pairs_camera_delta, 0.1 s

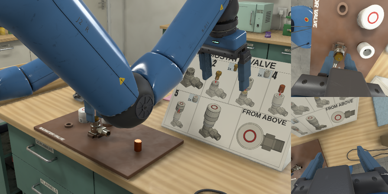R 192 -44 780, 18 83 53, 69 28 -67, 94. L -159 59 1023, -1 93 36, 59 -28 75, 32. Camera 503, 1 -93 -36

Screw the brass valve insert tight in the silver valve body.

R: position x=+0 y=+0 z=+0 | L: position x=+0 y=+1 z=-1 rotation rx=+0.3 ry=-25.7 rz=-9.8
